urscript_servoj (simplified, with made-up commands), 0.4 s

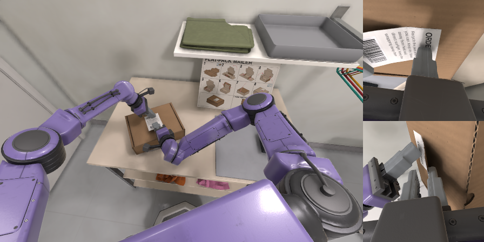R joints 78 32 63 116 -164 -89 -131, 526 -39 891, 92 17 -34, -35 -2 -94, 16. L joints 89 4 67 48 -32 -69 134, 611 -40 880, -4 -43 -90, 99 -11 1, 0. Torso joints 764. Base. Head -20 54. Camera 118 -25 1471, 55 -20 -81, -34 -94 0
right: servoj([1.3550, 0.5529, 1.1008, 2.0254, -2.8627, -1.5609, -2.2792])
right: rq_move(211)
left: servoj([1.5539, 0.0766, 1.1638, 0.8431, -0.5568, -1.1994, 2.3349])
left: rq_move(255)
set_torso([0.764])
set_base([0.000, 0.000, 0.0000])
set_head([-0.3480, 0.9407])

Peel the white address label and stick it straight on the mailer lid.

right: servoj([1.3722, 0.5651, 1.0739, 2.1154, -2.8256, -1.6576, -2.2339])
left: servoj([1.5487, 0.0716, 1.1633, 0.8332, -0.5557, -1.2016, 2.3315])
set_torso([0.763])
set_base([0.000, 0.000, -0.0001])
set_head([-0.3504, 0.9396])
